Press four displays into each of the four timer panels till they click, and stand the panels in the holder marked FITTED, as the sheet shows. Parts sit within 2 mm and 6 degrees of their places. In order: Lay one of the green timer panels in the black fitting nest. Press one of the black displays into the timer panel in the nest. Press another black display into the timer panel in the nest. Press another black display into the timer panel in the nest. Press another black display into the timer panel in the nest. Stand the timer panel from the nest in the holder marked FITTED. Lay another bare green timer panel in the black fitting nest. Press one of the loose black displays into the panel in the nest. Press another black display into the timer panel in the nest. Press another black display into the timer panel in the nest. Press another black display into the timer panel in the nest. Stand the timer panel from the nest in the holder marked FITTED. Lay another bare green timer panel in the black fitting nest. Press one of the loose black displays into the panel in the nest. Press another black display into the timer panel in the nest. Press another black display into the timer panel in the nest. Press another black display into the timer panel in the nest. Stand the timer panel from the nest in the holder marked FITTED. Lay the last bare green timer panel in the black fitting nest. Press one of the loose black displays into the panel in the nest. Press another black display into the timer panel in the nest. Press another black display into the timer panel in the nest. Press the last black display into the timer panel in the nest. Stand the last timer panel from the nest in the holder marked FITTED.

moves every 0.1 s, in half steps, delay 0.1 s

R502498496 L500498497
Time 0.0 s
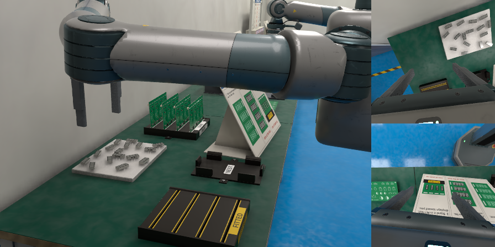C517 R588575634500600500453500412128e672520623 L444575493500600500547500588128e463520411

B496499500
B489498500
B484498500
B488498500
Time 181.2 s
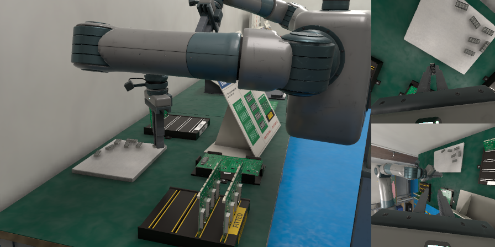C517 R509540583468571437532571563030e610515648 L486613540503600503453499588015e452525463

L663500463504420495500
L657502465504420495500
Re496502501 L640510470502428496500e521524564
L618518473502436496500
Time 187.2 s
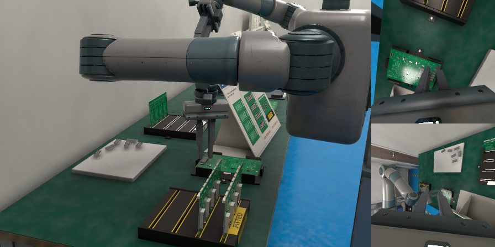C517 R509540583468571437532571563030e609515648 L508615522503600501408503460020e451532458

L365496485498378497500e484502394
L364496508499378496500e492502423
L364496525499378496500e496504449
L365494541501378494500e499506474
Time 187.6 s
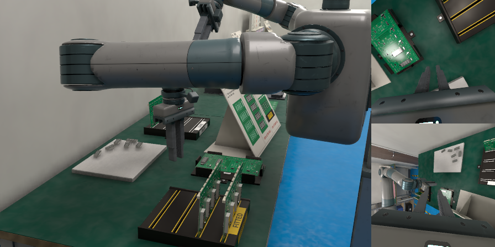C517 R509540583468571437532571563030e610515648 L488614521505600502448504414020e449532443

L368496552502378496500e500508493
L372494561503378498500e501508512
L374496567504378499500e502508523
L374494572504378499500e503506539
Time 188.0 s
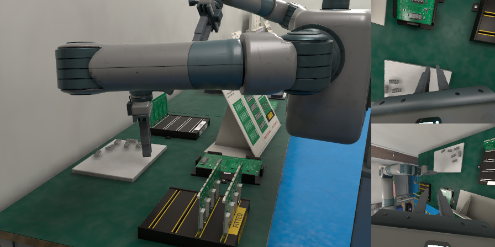C517 R509540583468571437532571563030e610515648 L466614530506600506517505402020e449533443

L375494573506378501500
L375494573506378501500
L378496574507382503500
L390500566507392503500
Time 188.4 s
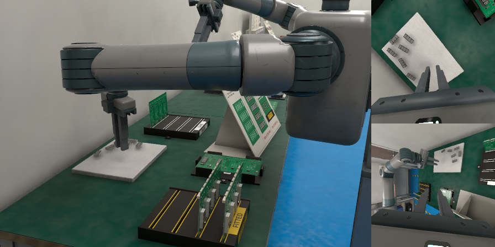C517 R509540583468571437532571563030e609515648 L444613542501599510577506436020e450534452

L407504556505408504500
L430510540505430504500
L452512529503450505500
L473512517502468503500
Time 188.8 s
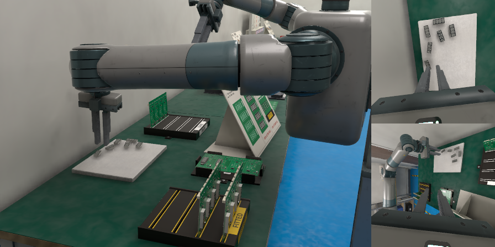C517 R509540583468571437532571563030e609515648 L429614551494599511598507482020e452536461

L487510506501482502500
L497506502501492502500
hold
hold
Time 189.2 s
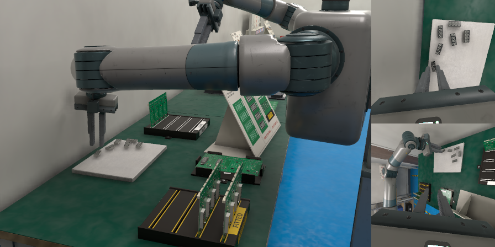C517 R509540583468571437532571563030e609515648 L427616552492599511599508493020e452537463

hold
hold
L500518497500498500504
L500538497
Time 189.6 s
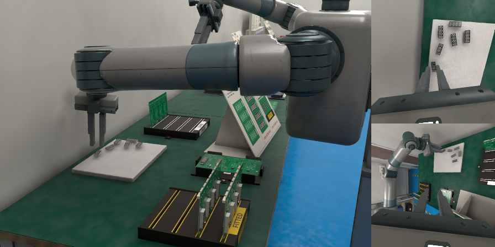C517 R509540583468571437532571563030e609515648 L427617553492599511599509494024e452537463

L502544499
L502534499
L502520499
hold
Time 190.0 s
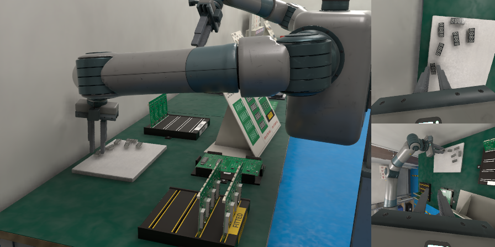C517 R509540583468571437532571563030e609515648 L427624553492599511599509494024e453541464

L500502497
hold
hold
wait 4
L501498494500500500476
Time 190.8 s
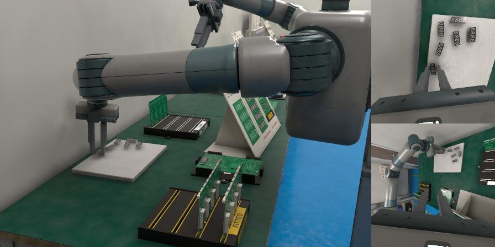C517 R509540583468571437532571563030e609515648 L427624553492599511599509494024e453541464

hold
hold
hold
L502490499
L502480496
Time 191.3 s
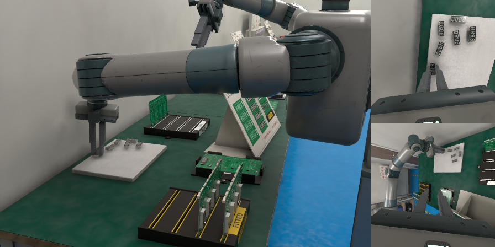C517 R509540583468571437532571563030e609515648 L427624552492599511599509494015e453541464

L511464495500514500500
L526448489500536500500
L557444480499564498500
L596450469496590498500e490466461
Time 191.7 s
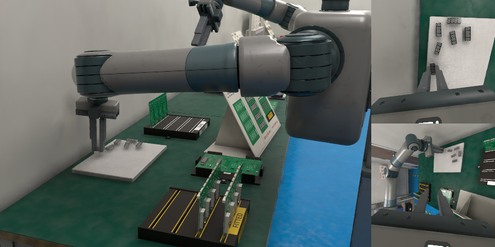C517 R509540583468571437532571563030e609515648 L429618552493599512598509483015e452537460

L625466458496608498500
L643482453494618499500
L648492449494622499500
L650496448494624499500
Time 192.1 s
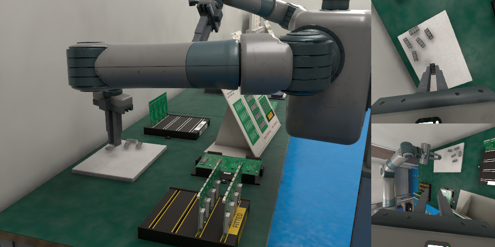C517 R509540583468571437532571563030e610515648 L449613546500599512571508430015e450534453

L650498448494624499500
L651500450494624499500
L649500451494624502500
L649500451494622502500e505494531
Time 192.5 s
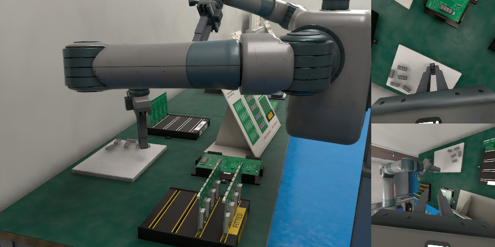C517 R509540583468571437532571563030e609515648 L473612538505600506508506401015e450533452

L650498455497622502500e508488546
Re494496499 L649498458497622502500
L650500463497624502500
L649498468498624504500
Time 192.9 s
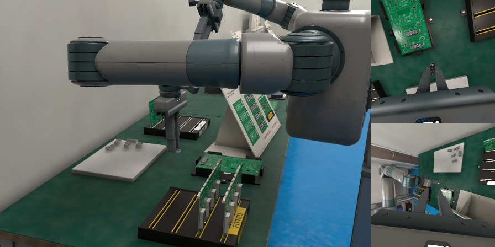C517 R509540583468571437532571563030e609515648 L497612531505600500442503419015e452531460

L651500474500624503500
L651502484500622503500
L641508491501614502500
L621516495501600502500
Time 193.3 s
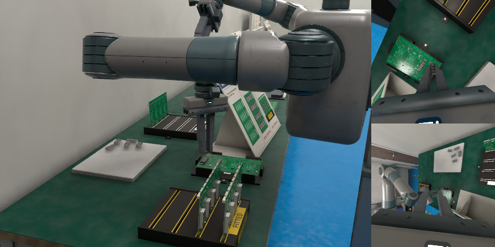C517 R509540583468571437532571563030e610514648 L525613527501600497401500485015e458531479

L594524497503580500500
L561530496503560500500e532518556
L535528497502540499500
L518520497502524499500
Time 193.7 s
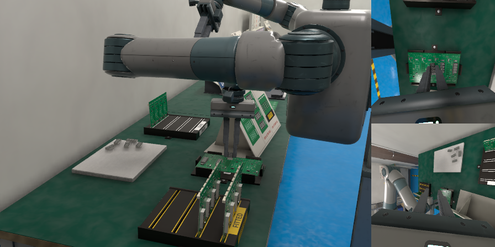C517 R509540583468571437532571563030e609514648 L537617527499600498403500524015e464534491

L508512497500514500500
hold
hold
hold
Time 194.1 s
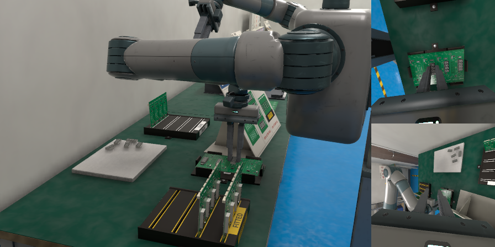C517 R509540583468571437532571563030e609514648 L538619527499600498405500530015e465535492

hold
L500508500
L500516500
L500516500
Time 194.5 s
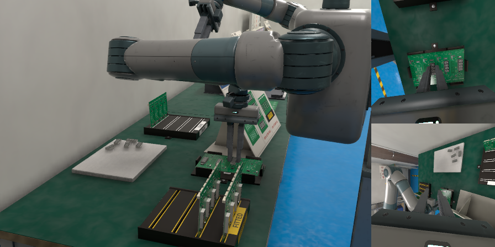C517 R509540583468571437532571563030e609514648 L538620528499600498405500530015e465536492

L502510499
L505504497
L508502497
L511502495
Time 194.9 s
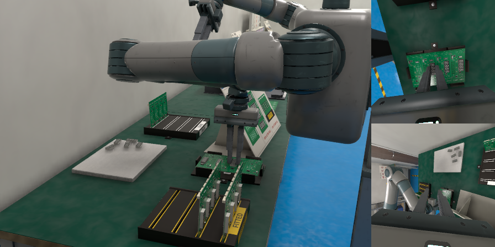C517 R509540583468571437532571563030e609514648 L538621528499600498405499530015e465537492

L510504493
L506504491
L500502490
L498502487
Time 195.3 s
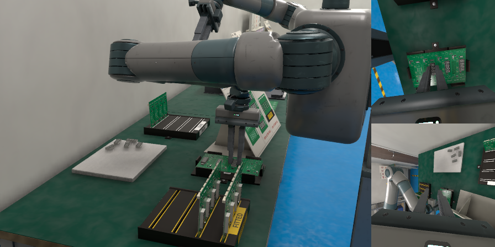C517 R509540583468571437532571563030e609514648 L539621527499600499405499530015e465537492

L496504488
L499506491497500500500
L498508494491500501500
L499510496486502505500
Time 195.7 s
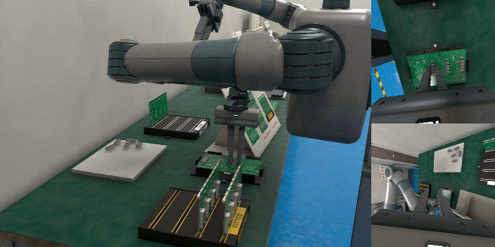C517 R510540583468571437532571563030e609514648 L539622527499600498405500530015e465537492

L499510496483502504500
L499510496488502504500
L499510496
hold
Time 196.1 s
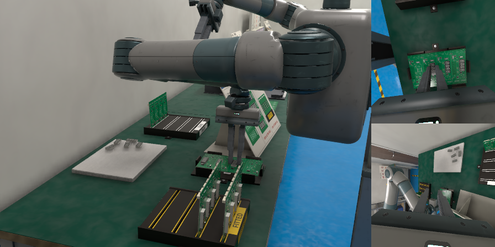C517 R510540583468571437532571563030e609514648 L539622527497600491405500531015e467536496

hold
hold
L500502497498502501500
L499496498500502500500
L497490500508500497500
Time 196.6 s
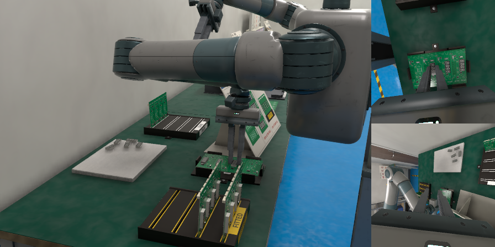C517 R509540583468571437532571563030e609514648 L539622527496599490405500531015e468536496

L496484501518498495500
L497484500
hold
hold
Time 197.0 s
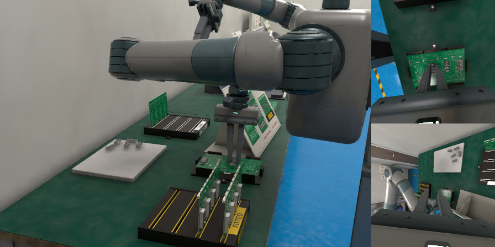C517 R509540583468571437532571563030e609514648 L538620527499600498405500531015e465536492

L503498500502500499500
L502498499
hold
hold
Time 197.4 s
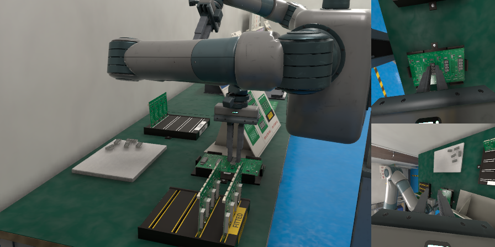C517 R509540583468571437532571563030e609514648 L538620528499600498405500531015e465536492

L500506500
L502514503
L502514503
L503508500
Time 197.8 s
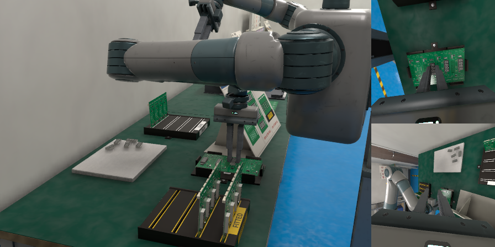C517 R509540583468571437532571563030e609514648 L538621528500600498405500531015e465537492

L505502497
L508502494
L513502494
L513504491
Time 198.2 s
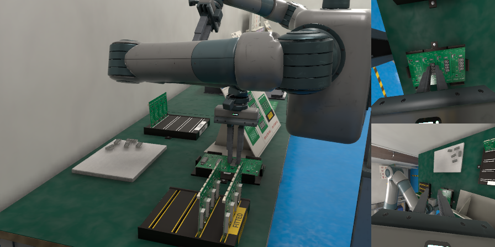C517 R509540583468571437532571563030e609514648 L539621528499600499405500530015e465537493

L506504491
L501502487e494496492
L498504484
L496504483
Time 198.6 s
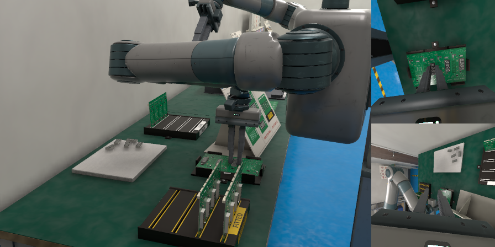C517 R509540583468571437532571563030e609514648 L539621528499600499405499530015e465537492

L496506488496500501500
L498508494491500501500
L499508496486500505500
L500508497483500504500
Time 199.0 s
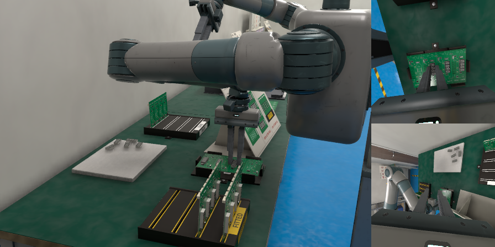C517 R510540583468571437532571563030e609514648 L539622527499600497405500531015e466537493

hold
L500504497492500503500
hold
hold
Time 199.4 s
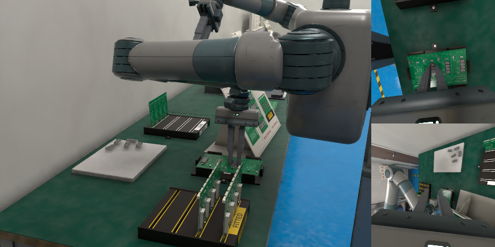C517 R509540583468571437532571563030e609514648 L539622527497600491405500531015e468536496

hold
L500506497500502500500
L502508496
L502512496
L502514496
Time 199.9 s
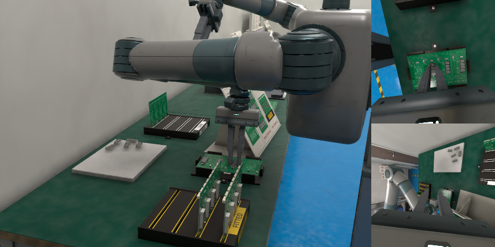C517 R509540583468571437532571563030e609514648 L539623527497600491405500531015e468536496

hold
hold
L502506496
L502500496
hold
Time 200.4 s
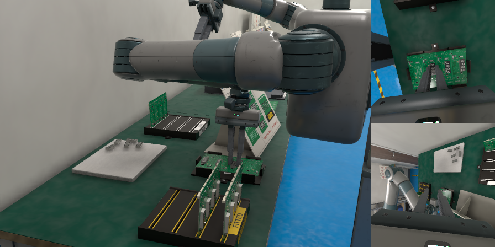C517 R509540583468571437532571563030e609514648 L539623527497600491405500531015e468536496

hold
hold
L502500496498500501510
L502500496498500501505
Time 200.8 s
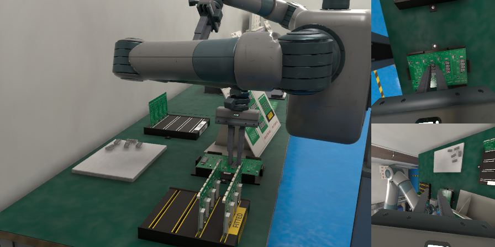C517 R509540583468571437532571563030e609514648 L539623527497600491405500531025e468536496

hold
hold
L500494500
L500484500
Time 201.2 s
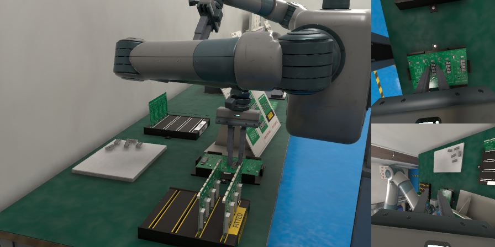C517 R509540583468571437532571563030e609514648 L539623527496599490405500531020e468536497

L490468497502488499500
L470452489502466499500
L433446478503438498500
L394450465503412498500e425466362
